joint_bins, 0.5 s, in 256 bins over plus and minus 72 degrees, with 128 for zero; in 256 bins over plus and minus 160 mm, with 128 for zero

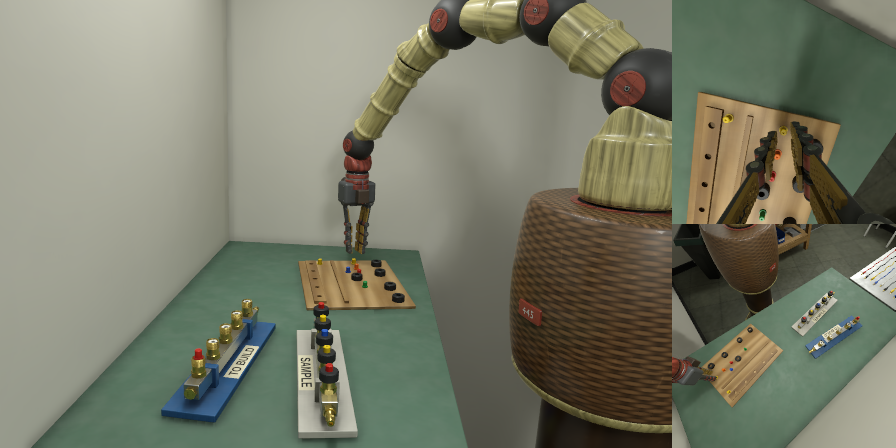R joints 67 54 25 60 0 41 -164, 308 -658 901, 0 1 -100, -99 -12 0, 20. Torso joints 410. Base. Camera 771 769 1333, -27 -93 -24, -96 27 3

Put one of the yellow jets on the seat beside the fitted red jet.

128 129 128 127 128 129 128 38 128 128 128 128
